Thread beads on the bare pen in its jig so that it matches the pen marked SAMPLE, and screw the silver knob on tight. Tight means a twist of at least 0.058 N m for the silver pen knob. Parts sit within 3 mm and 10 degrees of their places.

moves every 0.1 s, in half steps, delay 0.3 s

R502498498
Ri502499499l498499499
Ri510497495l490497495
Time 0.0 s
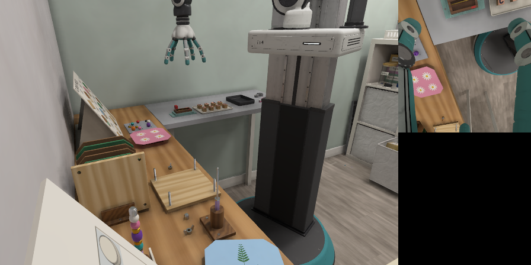C523 R482538552500600500573500432158t500410647i585472647m553573647r447573647l415472647e545403520

Ri519494489l481494489
R500500500i518494489l482494489
Ri516495489l484495489
Ri512496491l488496491
Ri507498494l493498494
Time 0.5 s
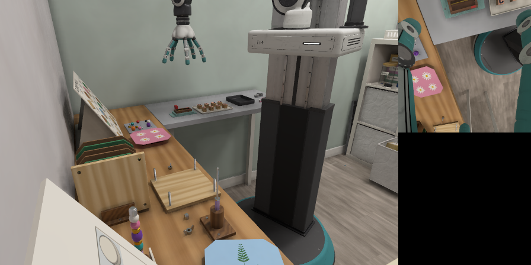C523 R482538552500600500573500432158t500410647i598468640m553573647r447573647l402468640e545403520

Ri504499496l496499496
hold
R492502499500508500500t500504500m498497500r502497500
R478508497500520500500t500507500m496494500r504494500
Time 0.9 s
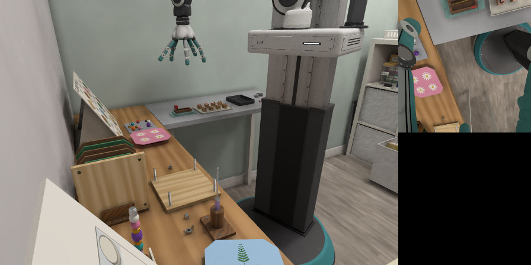C523 R482538552500600500573500432158t500410647i611464631m553573647r447573647l389464631e545403520

R454516496500540500500t500510500m494492500r506492500
R430526496500560500500t500510500m494492500r506492500
R412534496500576500500t500509500m494491500r506491500
R402538495500586500500t500507500m494491500r506491500
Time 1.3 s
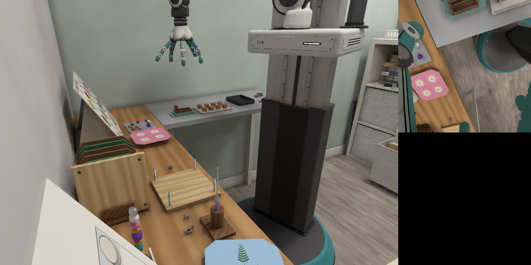C523 R478540552500600500565500424153t500415647i612464629m550568647r450568647l388464629e543404521

R396540494502590502500t500505500m494491500r506491500
R396540494502590502500t500505500m493491500r507491500
R402538493500584502500t500506500m493491500r507491500
R412534494500578502500t500507500m493491500r507491500
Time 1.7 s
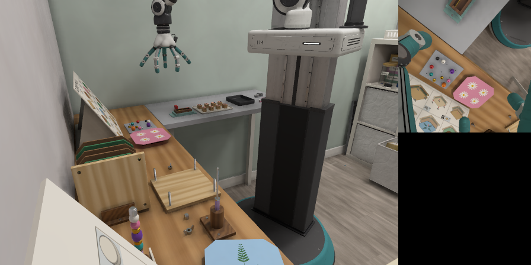C523 R457548551501600500510500400128t500427647i612464629m542558647r458558647l388464629e529414524

R432526497500562502500t500508500m493491500r507491500
R456516498500542502500t500508500m493491500r507491500
R478506499502524502500t500509500m493491500r507491500
R494500499t500509500m493490497r507490497
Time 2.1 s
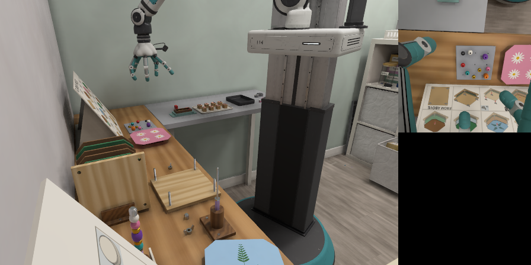C523 R436556550501600500450500414106t500434647i612464629m534547647r466547647l388464629e514430525

Rt500509500m493490493r507490493
Rt500509499m493490489r507490489
Rt500510499m494491488r506491488
Rt500511496m494492492r506492492
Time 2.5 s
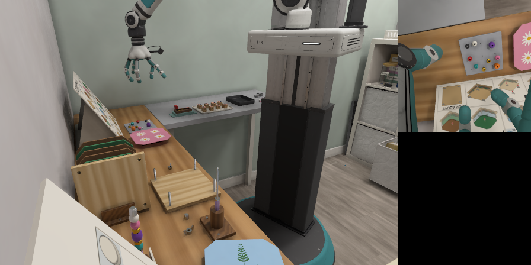C523 R431558550500600500437500422080t500445647i612464629m526536646r474536646l388464629e510435525

Rt500511492m494492496r506492496
R504496501t500511489m494491499r506491499
Rt500510490m494491500r507491500
Rt500510494m497496500r503496500
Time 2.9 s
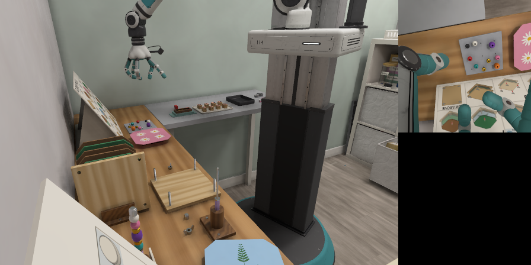C523 R431558550500600500437500422053t500457644i612464629m518525633r482525633l388464629e510435525

R504498499t500509497m497496500r503496500
Rt500508499
Rt500506500
Rt500505500
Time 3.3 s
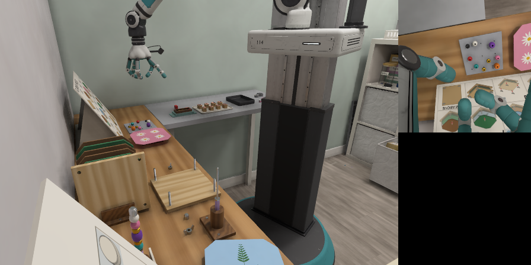C523 R431558550500600500437500422031t500471633i612464629m512517633r488517633l388464629e510435525

hold
R498506498500508500500t500502498i500500501m499498498r501498498l500500501
R495518493500520500500t500502500m500500499r500500499
R488540484500536500500t500503500
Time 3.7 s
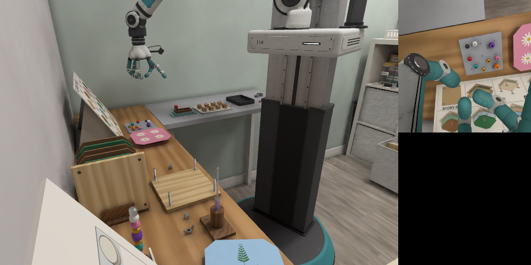C523 R432558550500600500437500422023t500478633i612464629m511515633r489515633l388464629e510435525

R479558479500552500500t500502501i499500500m500501501l501500500
R474574472500566502500t500501500r500501501
R470586468500576502500
R468590467500580500500
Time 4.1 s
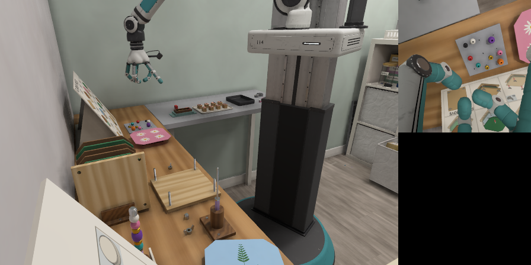C523 R429565547501600500422501437020t500481633i613464629m511514632r490514632l387464629e507439524

R468590467500580502500i501500500l499500500
R474586470500572502500i500500501l500500501
R479576477500560502500i500500501l500500501
R486558484500540502500
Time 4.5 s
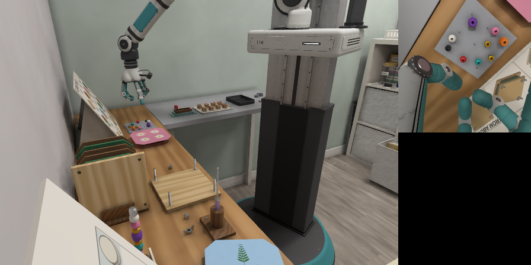C523 R422584541501600500400501491021t500482633i612463629m510515633r490515633l388463629e500455522

R493538493500520502500
R498520498500508502500i501500499l499500499
hold
hold
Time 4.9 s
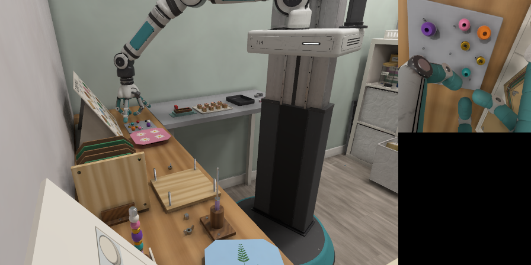C523 R417600536501600500404501529021t500482633i612464630m510515633r490515633l388464630e496473520

R504510501
R502524500l498499498
R502532502
R502532502
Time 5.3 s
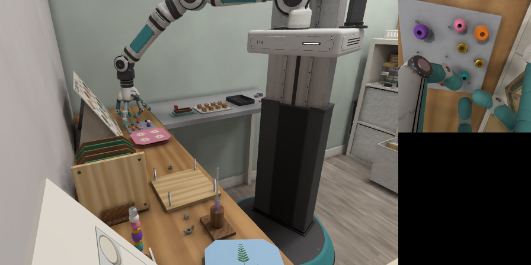C523 R417602536500600500405500531021t500482633i612464630m510515633r490515633l388464631e495476520

R504526501i502499498l500500499
R504516499
R502508500
Ri500500499l497499497
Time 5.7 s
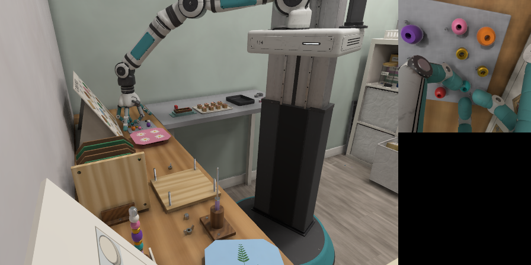C523 R417610536500600499405501531021t500482633i611464631m510515633r490515633l387463629e495483520

Rl496499496
Rl496499496
Rt500502500m499498500r501498500l497499497
Rt500505500m497496500r503495500
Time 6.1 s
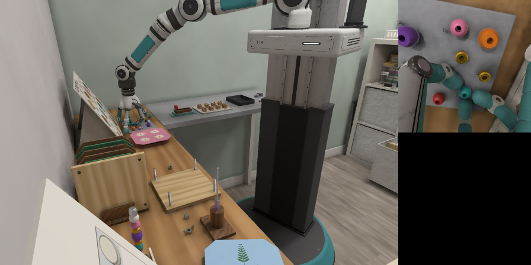C523 R417612536500600500405500531021t500482633i612464630m510515633r490515633l390464632e495486520

Rm497495500
Rt500505500r503496500
Rt500502499i503499497m499498499r501498499l498499498
Ri502499498m499499498r501499498l501500500
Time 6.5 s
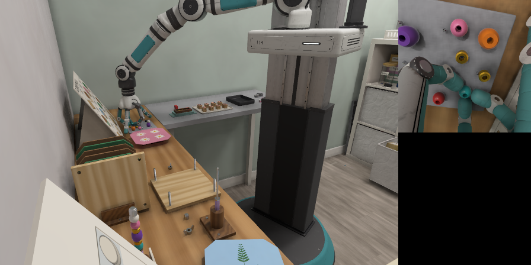C523 R417612536500600500405500531015t500485633i609465633m509513633r491513633l390464632e495486520

R502494498i501500499l501500501
R502478498i500500499l501500501
R505460495
R518450472502498500500
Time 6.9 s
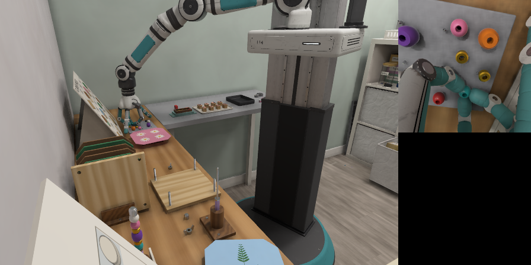C523 R417611536500600500405500531011t500486633i608465634m508511633r492511633l391465633e495486520

R534446442502494500500i502499498l501500500
R546450417500490500500
R551460406500488500500
R554466400500488500500r500499500l503502503
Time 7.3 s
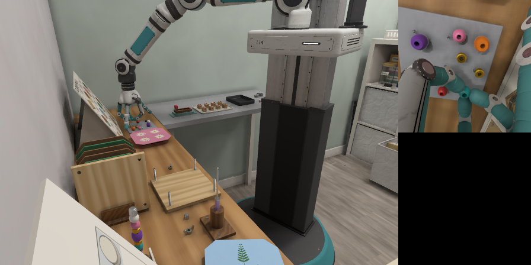C523 R419603531500600500405500530011t500486633i604466637m508511632r492511632l392464633e495476518

R556466401498490498500
R556464401498490498500
R554464400500488500500l501500501
R554466400500488500500l499499499
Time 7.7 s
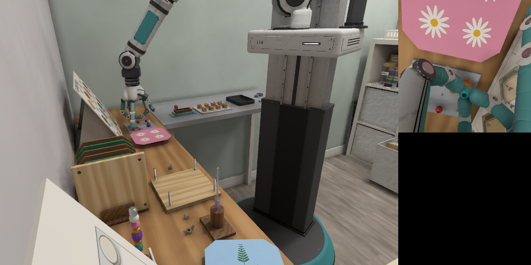C523 R430595510499600501402499522012t500486633i604466637m508511632r492511633l394465635e497457508

R556466401498488498500
R554466400498488498500m500499500l498499498
R554466400500488500500
R554464400500488500500
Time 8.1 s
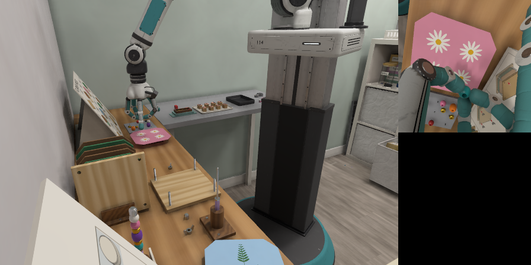C523 R442587488499600501401499513012t500486633i604466637m508511632r492511633l395466636e502444495

R554464400498490500500
R554466400498490498500
R554466400498488498500
R554466402500488500500
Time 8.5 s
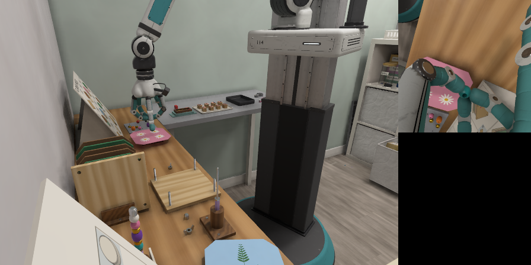C523 R454580465499600501400499504012t500486633i604466637m508511633r492511633l396466637e509434483

R554466402500488500500
R554470400498488498500t500502498m498499499r502499499
R554474400498488498500
R554480398498488500500
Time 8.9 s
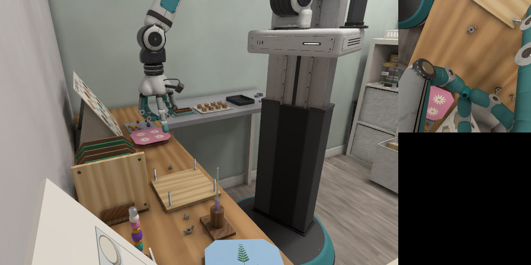C523 R466572443499600501400499495012t500486633i604466637m508511633r492511633l396466637e518428471

R554486398498488500500
R554492398500488500500
R554496398500488500500
R556498399498488500500
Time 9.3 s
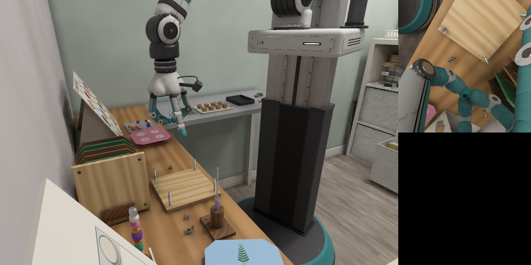C523 R478568420500600501401500486011t500487632i604466637m508512633r492511633l396466637e527425460

R556498399498488498500
R554498398498488498500
R554500400498488500500
R551500406498490500500
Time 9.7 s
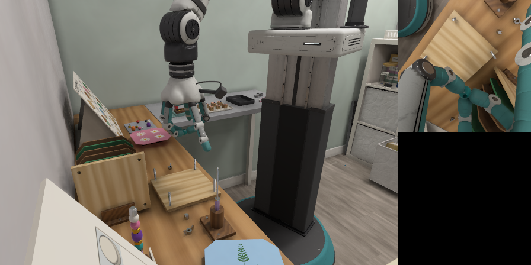C523 R491567396499600501403500477011t500487632i604466637m508512633r492511633l396466637e535428449

R546500415498490500500
R533504438498492500500t500501500m499498499
R521506463
R510504485500498500500
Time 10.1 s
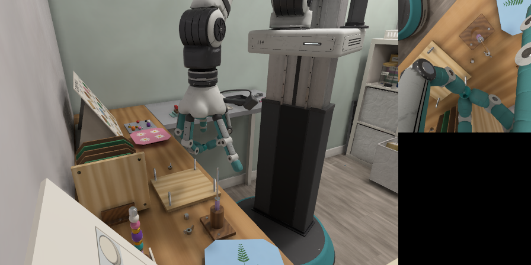C523 R502567374500600501405500468011t500487632i604466637m508512633r492511633l396466637e541434439

hold
R499498504498500500500
hold
hold
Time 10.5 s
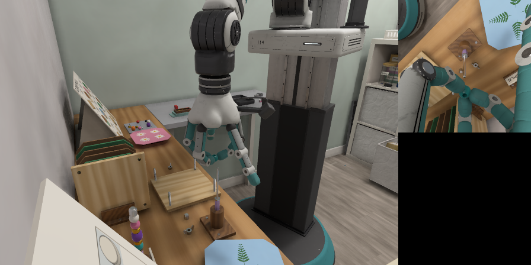C523 R506569366499600501406500465011t500486632i604466637m508511633r492511633l396466637e544439434

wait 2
R497498504
R497498506
hold
R499498504
